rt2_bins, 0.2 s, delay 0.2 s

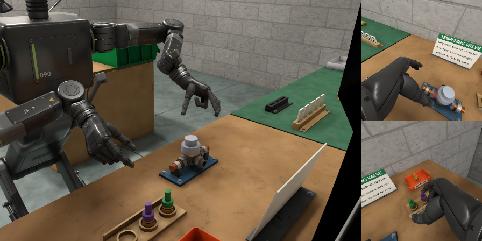R 497 -48 161, 54 54 -64, 71 -71 0, 45, tips 15 6 124, 15 88 126, 6 44 74, -10 41 66, -21 39 60. L 451 294 165, 47 -49 -73, -72 -70 0, 96, tips 15 9 124, 23 -103 125, 6 -103 126, -10 -41 64, -22 -40 57. Base. Camera 1042 -486 563, -60 69 -40, 75 66 2

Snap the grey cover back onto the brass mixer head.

0 128 128 128 128 128 128 137 128 128 128 128 128 128 128 128 128 128 128 128 128 128 128 128 129 129 128 128 128 0 128 128 128 128 128 128 128 128 128 128 128 129 128 128 128 128 128 128
